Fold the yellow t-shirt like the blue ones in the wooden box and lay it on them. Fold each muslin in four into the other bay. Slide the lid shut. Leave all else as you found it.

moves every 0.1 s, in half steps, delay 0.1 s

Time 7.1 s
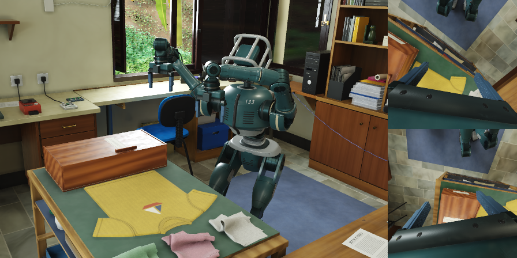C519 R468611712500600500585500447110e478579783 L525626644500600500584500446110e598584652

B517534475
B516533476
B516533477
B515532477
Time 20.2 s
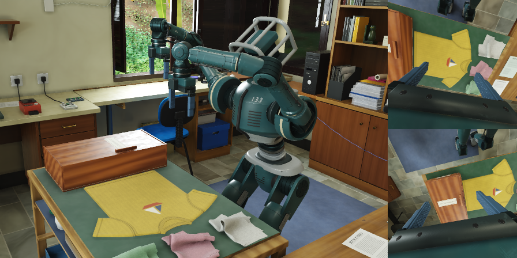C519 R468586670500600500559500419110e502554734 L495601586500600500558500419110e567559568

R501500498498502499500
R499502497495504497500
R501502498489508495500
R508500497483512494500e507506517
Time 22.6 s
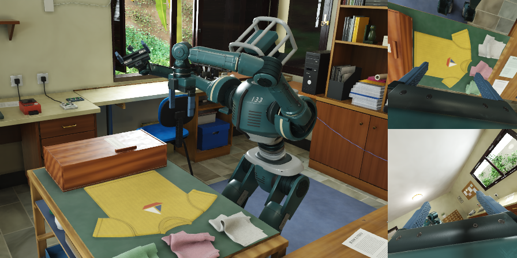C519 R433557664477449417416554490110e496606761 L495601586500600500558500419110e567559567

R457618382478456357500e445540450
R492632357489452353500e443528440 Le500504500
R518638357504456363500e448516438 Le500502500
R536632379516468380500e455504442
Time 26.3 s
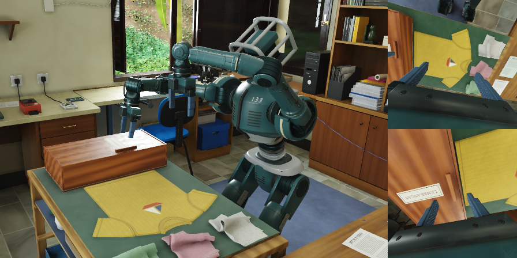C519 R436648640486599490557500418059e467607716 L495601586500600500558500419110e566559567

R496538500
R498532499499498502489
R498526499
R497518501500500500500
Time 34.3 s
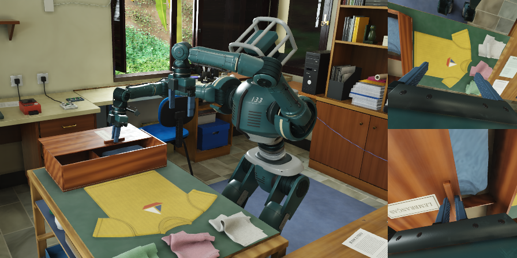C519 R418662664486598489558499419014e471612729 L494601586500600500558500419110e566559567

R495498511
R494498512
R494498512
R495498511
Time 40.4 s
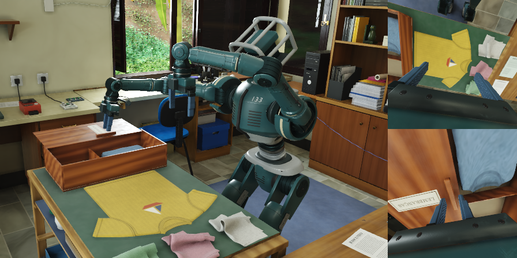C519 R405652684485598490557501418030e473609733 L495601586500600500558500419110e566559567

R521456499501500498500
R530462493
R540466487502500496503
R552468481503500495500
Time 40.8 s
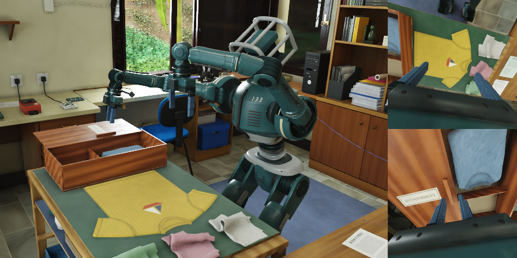C519 R410644684486599491557501418030e474607735 L495601586500600500558500419110e566559567

R562472480504500493500
R573476474504500493500
R582478470504500493504
R591482465506500492500e505488507
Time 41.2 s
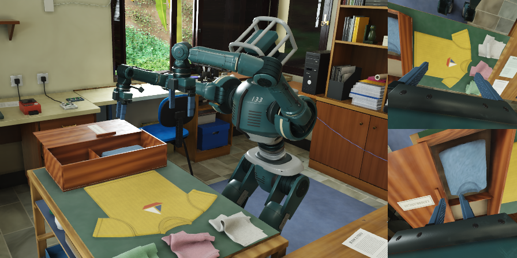C519 R424639679490599494557501418036e475606737 L495601586500600500558500419110e566559567

R599486463507500490500
R600490461505500489500
R595494463505500489503
R580498471505500491500
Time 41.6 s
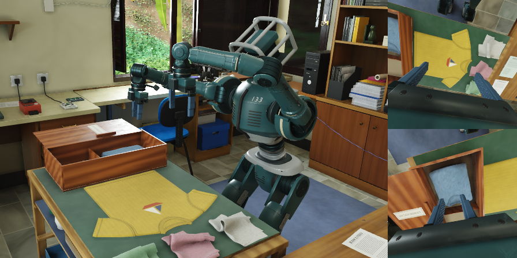C519 R447635670496600499557502418040e475604737 L495601586500600500558500419110e566559567

R558500478504500493500
R531502487
hold
hold
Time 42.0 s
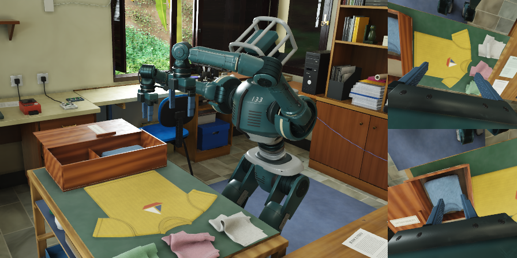C519 R455635667499600501557502418040e475604736 L495601586500600500558500419110e566559567

R500500500
hold
L499502502502500501500
L495504509505498503500
L491508518512496504500
L488512528517494506500
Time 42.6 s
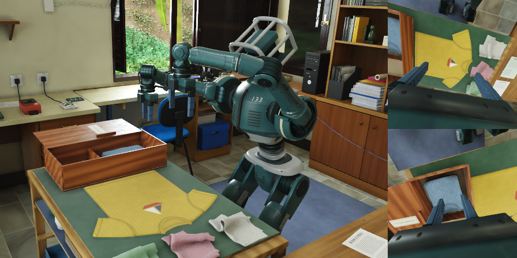C519 R455635667499600501557501418040e475604735 L494602587499600503559503419110e566559566

L486516538523492507500e501508489
L483516547529488508500e501508489
L478512556536484509500e501512485
L477508564543482508500e499518479
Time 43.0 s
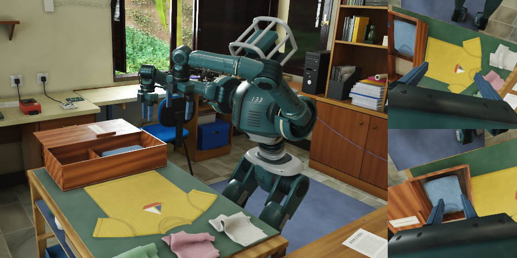C519 R455636667499600501557501418040e475604735 L491605596493597521564521426110e567562564

L476502571548478506500e501522476
R500500500 L476494575555472503500e502524474
L473484576561466499500e503526472
L470474572566462498500e506528470
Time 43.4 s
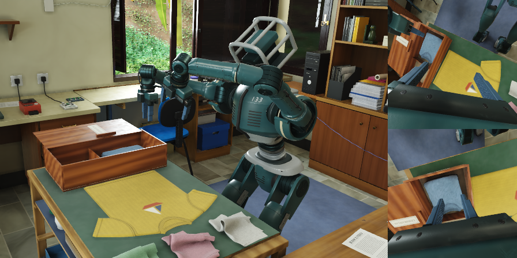C519 R455635667499600501557501418040e475604735 L485605612483583553575546452110e566566559

L469464565572458491500e507532468
L467454553575452484500e507534468
L462446535579450477500e510536467
L459446515582448470500e510538467
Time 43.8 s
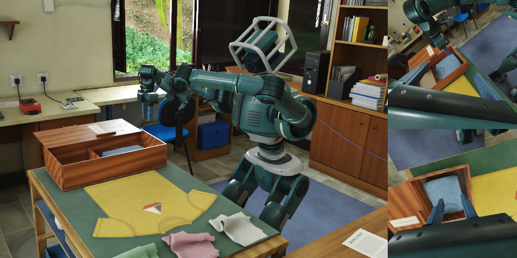C519 R455636667499600501557501418040e475604736 L478596625466549580586550507110e568573552

L455452495586444463500e510542467
L454460475587444456500e513544466
L454476454586444449500e514544469
L456498437586444445500e514542471
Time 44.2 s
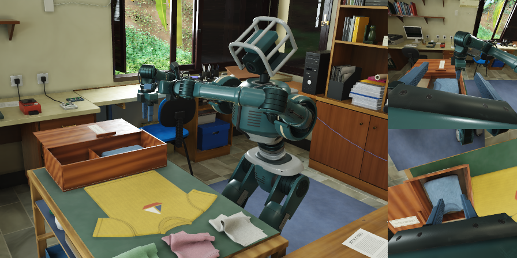C519 R455635667499600501557501418040e475604736 L469586622440511579580501560110e570582545

L459524426583444441500
L470548418582444436500
L482572417579444432500
L498594420575444431500
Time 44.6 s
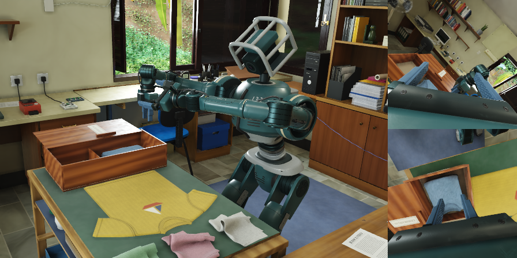C519 R455635667499600501557501418040e475604736 L461593606414505551534431563110e574590540

L516612428569446430500e522544478
L536626438565448430500e523540480
L555632449558450429500e522538484
L573630463551452430500e523536485
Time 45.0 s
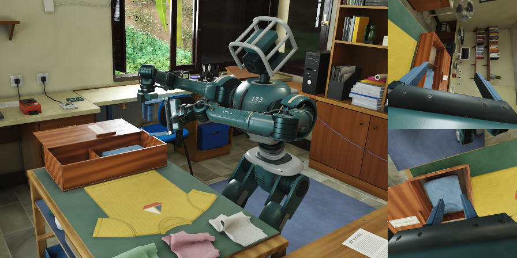C519 R455636667499600501557501418040e475604736 L466618591409534524470407520110e579600535

L587624474544456430500e525530486
L598616484537460431500e521524490
L606604493531462435500e517524493
L610590499524466438500e520522492
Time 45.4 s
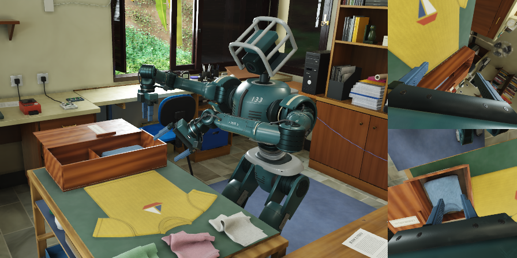C519 R455635667499600501557501418040e475604735 L483641586427567515432430481110e583604533

L609574501518472442500e520520492
L606560504514476446500e516520495
L598546505511478452500e513516496
L589536507508482457500e511512496
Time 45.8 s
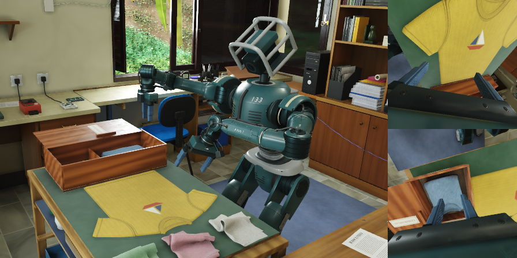C519 R455635667499600501557501418040e475604735 L509659587462592513416472453110e589610531

L576526505505486464500e507512499
L562518502503490472500e510512498
L548512502502494479500
L533508501501496485500
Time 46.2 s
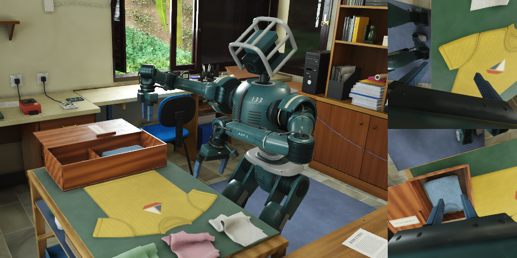C519 R455635667499600501557501418040e475603736 L525665588484598514418495444110e591612531

L517504502500498491500
L506500501500498496500
hold
hold
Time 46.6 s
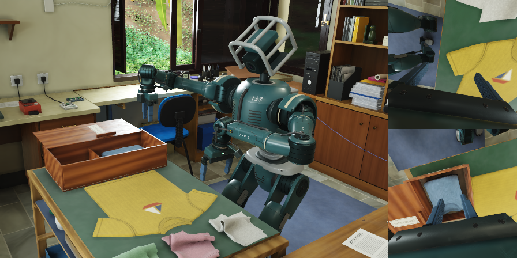C519 R455636667499600501557501418040e475603736 L529665588490598514419500442110e591612531

R504500493500494500500
R508500484501486498500 L500502500500502500494
R514502473501478498500 L499502502
R517502466501472498497 L499504502500500500491
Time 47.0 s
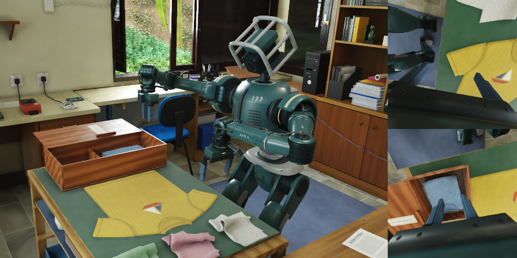C519 R456635666500600501561501421040e474603734 L529665588490598514418500442109e591612531

R519504463501468498500 L497504501
R520508461502464496500 L497504501500500500494
R520510461504462497500 L499504502
R517512462504462497500 L499506502500500500494
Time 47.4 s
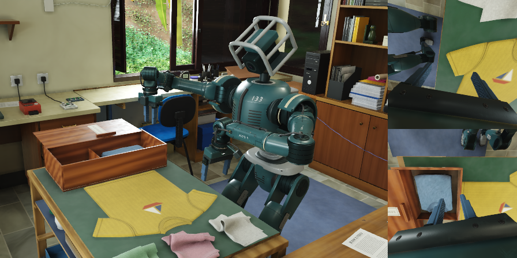C519 R461637657502600503580500440037e470603725 L528666588490598514418500442094e590613531

R515512465504464497500 L500508500
R513514466505464498500e490492462 L499508502500500500494
R511516470505462498500e493484465 L499508502
R509516473505464498500e495486470 L499508502500502500493
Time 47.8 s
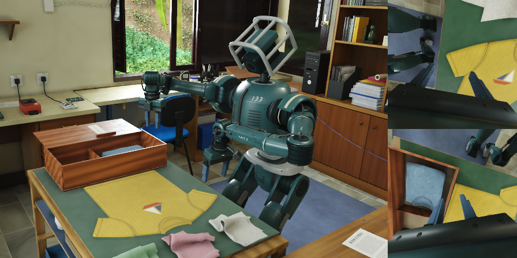C519 R464640649502600507594500465037e468602717 L528668589490598514418500442082e590614531

R505518478505464498500e495492470 L499508502
R504520479507464499500 L499508502500500500494
R500522482507464499500 L498508499
R497524487506464501500 L498510499500500500492
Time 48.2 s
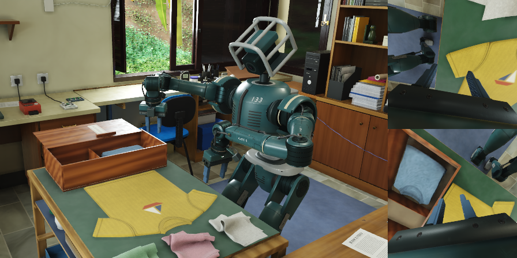C519 R465644645501599512600500491037e467601711 L528670589490598514418500443069e590615531

R496532489508464502500 L499512502
R496540491508464502500 L499512502500500500493
R494550490510464503500 L499514502
R494556490510464503500 L499514502500500500492
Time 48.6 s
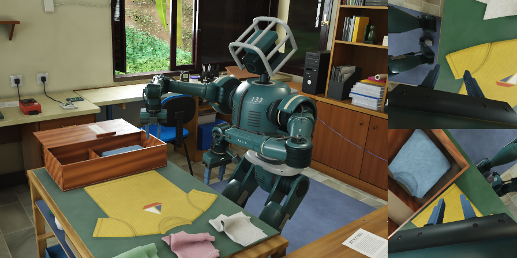C519 R464651642497598518598500519037e466605707 L527672589490598514418500443054e589617531

R494564490510464503500 L499516502
R491568491509464505500 L500516500500500500493
R493568492508466506500 L500516500
R494564495508470506500e499514484 L500514500500500500497
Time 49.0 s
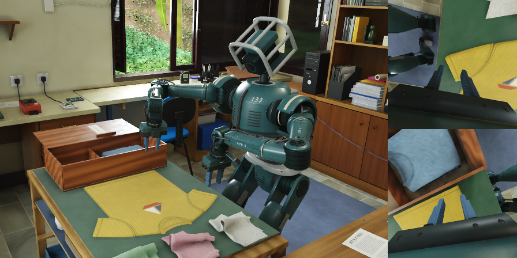C519 R462665640489597523590500544037e465610702 L527676589490598514418500443038e589618532

R494550495506478505500e500510487 L499512502
R496534496504484504500 L499508502
R498518499
R500506500 L500502500
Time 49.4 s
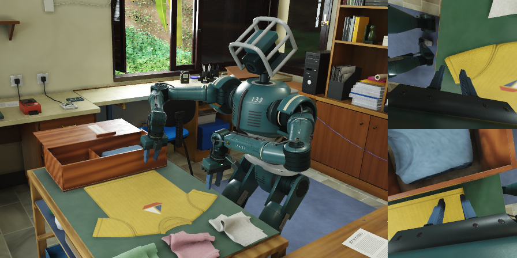C519 R461675639483595525582500557037e465612700 L527678589490599514418500443035e589619532

R500500500500500500500
hold
R500500500
R500508500 L500506500
R501516503 L498512499
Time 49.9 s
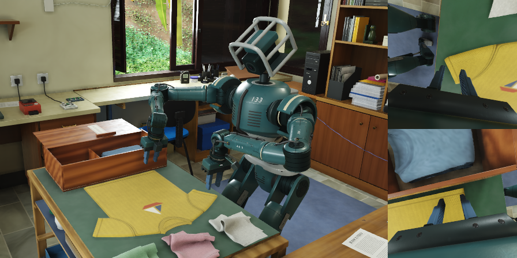C519 R461675639482595525582500558037e465612700 L527678589490598514418500443035e589619532

R501526503 L497520496
R503532504 L496524496
R503534504 L496528496499498502500
R503534504 L496528498
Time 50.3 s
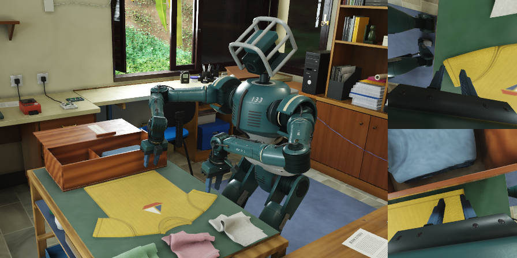C519 R462681640482595525582500558037e465615700 L526683589490598514418500443035e589622532

R503528504 L498522499
R501520503 L496514498
L498508499
R500502500
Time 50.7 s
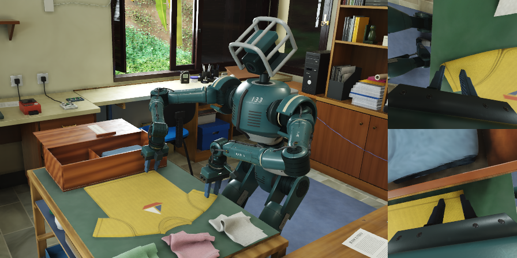C519 R462686641482595525582500558037e466617700 L526687588490598514418499442035e589624533

hold
hold
R500502500 L500500500
R499504502 L500504500
R499506502 L500506500
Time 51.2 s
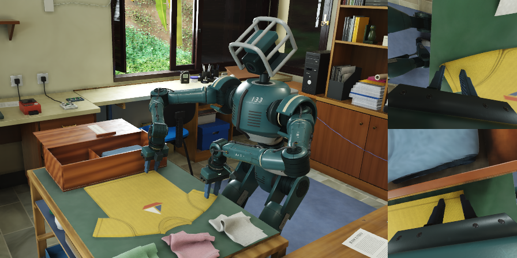C519 R462687641482595525582500558037e466618700 L526687588489598514418499442035e589624533

R498508504 L499506502
R499508502 L499506502
R499506502 L499506502
R499506502 L498506499
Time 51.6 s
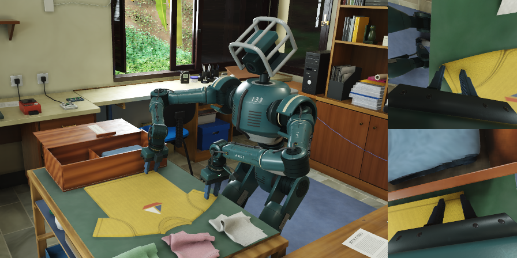C519 R462688641482595525582500558037e466618700 L526689589490598514418499442035e589625533

R498506504500500500497 L500506500
R499508502 L500506500
R497508501
R497510501
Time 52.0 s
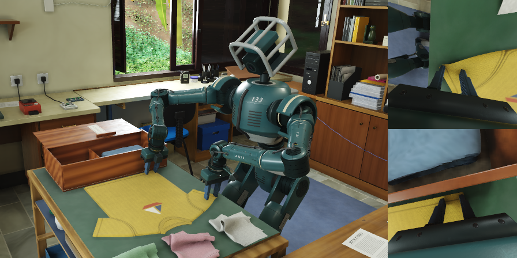C519 R462689641482595525582500558034e466619700 L526689589489598514418499442035e589625533

hold
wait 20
R499508502503500499493 L499506502501500498491
hold
R499508502500500500500 L500506500
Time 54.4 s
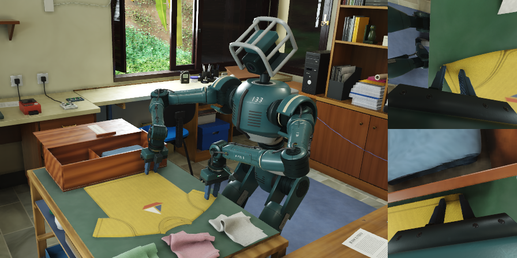C519 R461689641482595526582500558027e466619700 L525689589489598514418499442027e588625533

hold
R499506502500500500493 L502506501500500500494
hold
L502508501
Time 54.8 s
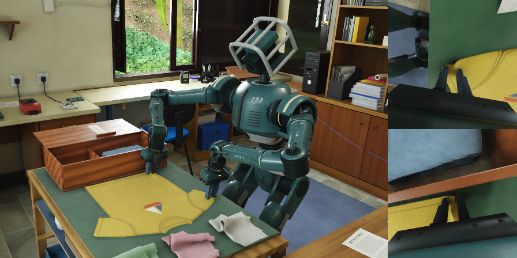C519 R461689641482595525582500558020e466619700 L525689589489598514418499442021e588625533

R501508503
R501508503501500498492 L502506501501500498492
hold
hold
hold
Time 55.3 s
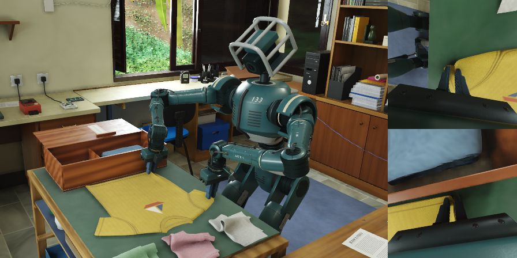C519 R461689641482595525582500558013e466619700 L525689589489598514418499442014e588625533

R499508502500500500495 L502508501501500498495
hold
hold
L504506502
R501506503503500499495 L504506502501500498495
